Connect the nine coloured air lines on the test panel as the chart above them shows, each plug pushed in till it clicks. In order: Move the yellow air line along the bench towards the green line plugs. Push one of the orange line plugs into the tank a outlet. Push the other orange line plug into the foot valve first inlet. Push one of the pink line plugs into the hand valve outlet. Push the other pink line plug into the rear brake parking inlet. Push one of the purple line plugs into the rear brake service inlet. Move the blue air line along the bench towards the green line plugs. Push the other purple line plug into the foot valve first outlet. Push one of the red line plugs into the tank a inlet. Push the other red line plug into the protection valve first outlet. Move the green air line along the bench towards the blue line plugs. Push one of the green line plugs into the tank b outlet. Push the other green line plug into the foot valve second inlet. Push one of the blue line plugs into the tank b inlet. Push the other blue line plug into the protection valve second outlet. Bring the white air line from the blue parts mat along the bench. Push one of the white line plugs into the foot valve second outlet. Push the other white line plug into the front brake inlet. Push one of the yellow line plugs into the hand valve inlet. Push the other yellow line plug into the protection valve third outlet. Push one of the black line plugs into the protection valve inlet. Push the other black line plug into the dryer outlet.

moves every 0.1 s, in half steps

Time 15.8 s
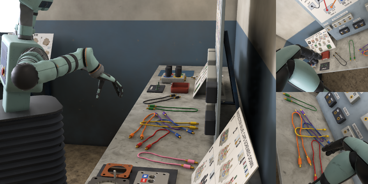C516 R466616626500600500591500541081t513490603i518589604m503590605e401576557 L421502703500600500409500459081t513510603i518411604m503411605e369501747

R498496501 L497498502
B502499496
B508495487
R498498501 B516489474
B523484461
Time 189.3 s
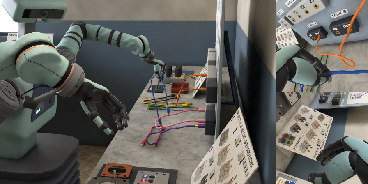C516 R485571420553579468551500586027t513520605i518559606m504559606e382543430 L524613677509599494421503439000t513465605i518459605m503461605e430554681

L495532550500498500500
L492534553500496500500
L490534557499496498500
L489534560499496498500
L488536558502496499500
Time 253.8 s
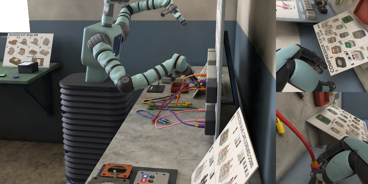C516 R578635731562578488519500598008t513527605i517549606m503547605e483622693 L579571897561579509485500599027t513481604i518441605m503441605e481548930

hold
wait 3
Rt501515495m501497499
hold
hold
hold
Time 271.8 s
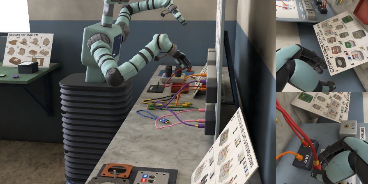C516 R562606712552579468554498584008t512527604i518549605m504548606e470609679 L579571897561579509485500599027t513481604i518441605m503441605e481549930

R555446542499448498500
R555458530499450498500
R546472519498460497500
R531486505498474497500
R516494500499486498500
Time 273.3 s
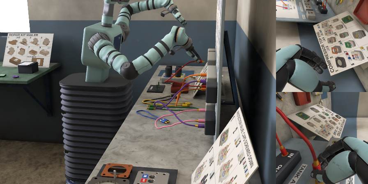C516 R576599718562578488520500598009t512527604i518549605m504548605e488603686 L579571897561579509485500599027t513481604i518441605m503441605e481548930

hold
hold
hold
hold
hold
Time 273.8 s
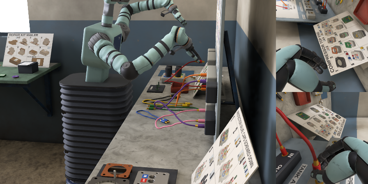C516 R576599718562578488520500598009t512527604i518549605m504548605e488603686 L579571897561579509485500599027t513481604i518441605m503441605e481548930

hold
hold
hold
hold
hold
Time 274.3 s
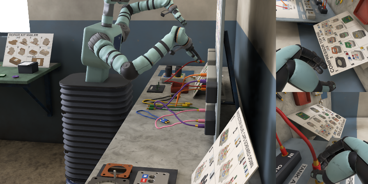C516 R576599718562578488520500598009t512527604i518549605m504548605e488603686 L579571897561579509485500599027t513481604i518441605m503441605e481548930

hold
hold
hold
hold
R506498499500490500500
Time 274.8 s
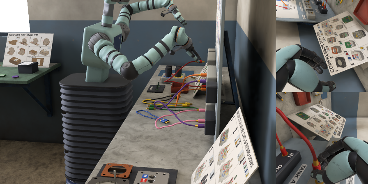C516 R576599718562578488519500598009t512527604i518549605m504548605e488603686 L579571897561579509485500599027t513481604i518441605m503441605e481548930

R515498498501482497500
R515498498501488497500t501514495
R510496497t501516495i500490497m500494498
R507496496t501513496i500492497m500495498
R506496499
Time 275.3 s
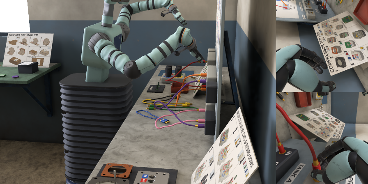C516 R580599718563577493511499599009t512527604i518549605m503548606e491602688 L579571897561579509485500599027t513481604i518441605m503441605e481548930

Rt501514496
hold
Rt501516494i499490496
Rt501518493i499489495m500494497
Rt501519493i499488495
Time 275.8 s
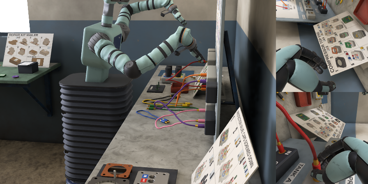C516 R580599718563577493512499599008t513528604i519549605m503547605e492602688 L579571897561579509485500599027t513481604i518441605m503441605e481548930

Rt501522491i498486494m501492496
R503498498t503533483i498479489m501488494
R508498498t504536480i498476488m501487494
R510498497i499476487
R510500494m501487493
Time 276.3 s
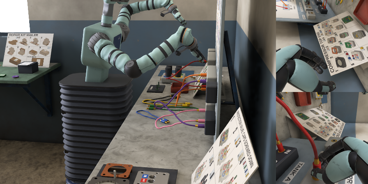C516 R581598718563577493511499599007t513529604i517549605m503547605e493601689 L578571897561579509485500599027t513481604i518441605m503441605e481548930

R510500494i499475487
R513500495
R515502494
R514502492t504534480i498475487m504487493
R514502492
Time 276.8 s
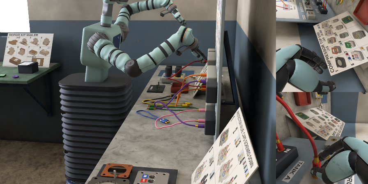C516 R582598717563577493511499599006t515530603i518550605m500547605e494601690 L578571897561578509485500599027t513481604i518441605m503441605e481549930

R514504489
R514504489
R513502490
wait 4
R513504487
hold
R515504486
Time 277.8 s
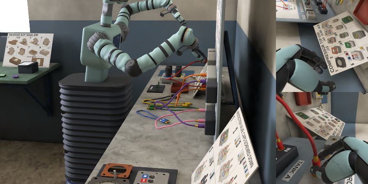C516 R582598717564577494510499599005t517531603i519551606m501546604e494601690 L578571898561578509485500599027t513481604i518441605m503441605e481549930

hold
R517504485
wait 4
R516504484
R516504479
R517502481
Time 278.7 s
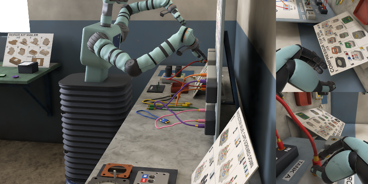C516 R582598716564577494510499600005t517532603i519552606m501547605e494601690 L578571898561578509485500599027t513481604i518441605m503441605e481549930

R516502484
R518500487
R517500490
R517502490
R517504490
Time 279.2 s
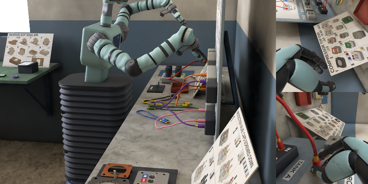C516 R582598716563577494510499599005t517532603i519552606m501547604e494600690 L578570897561578509485500599027t513481604i518441605m503441605e481549930

R517506490
R516508488
R517508485
R516508484
R515506482
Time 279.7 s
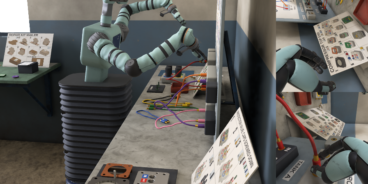C516 R582598716564577494510499599005t517532603i519552606m501547604e494601690 L577571898561578509485500599027t513481604i518441605m503441605e481549930

R515504482
R516504484
R517504485
R518504487
hold
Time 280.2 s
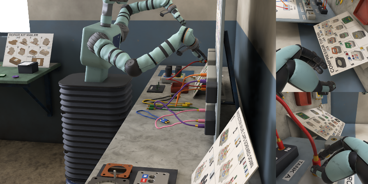C516 R582598716564577494510499599005t517532603i519552606m501547604e494601690 L577570898561578509485500599027t513481604i518441605m503441605e481549930

hold
hold
R507504489t500517493i498485495m502493498
R497504490t500501500i500499500m500499500
R485504498499506498500t500499500i500501500m500501500
R474504506499510498500t500499499i500501499m500501499
